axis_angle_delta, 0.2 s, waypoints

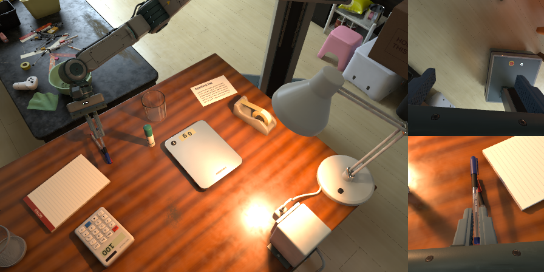R 661 -658 809, 58 39 -71, 55 -84 -1, 8. L 451 377 1079, 0 0 -100, 0 -100 0, 110. Camera 1207 -254 1641, -57 -6 -82, -12 99 0

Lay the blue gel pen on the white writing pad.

right position: 2.4 -0.2 0.2; rotation: -0.08 0.01 -1.00 11.0; gripper: 0.0
left position: 0.0 0.0 0.0; rotation: -0.52 -0.85 0.04 0.1
